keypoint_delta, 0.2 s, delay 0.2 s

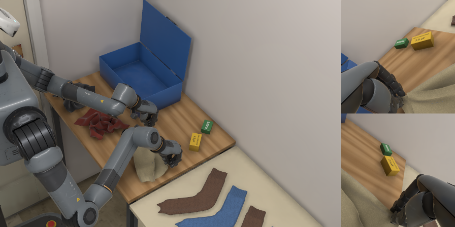R 88 1384 1141, 1 100 0, 90 -1 44, 0, tips 16 38 125, 24 50 125, 6 49 126, -13 48 121. L 3 1385 1329, 0 100 -1, -88 -1 -47, 0, tips 15 -44 121, 24 -56 125, 6 -54 123, -13 -50 121. Base. Camera 2242, 5 70 71, 100 -7 0

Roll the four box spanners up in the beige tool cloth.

R488487494500500500500500499t505533485i498481492m500490495r500500500 L491485495500501500500501499t504479490i499515493m500505498r500499500 B500500500
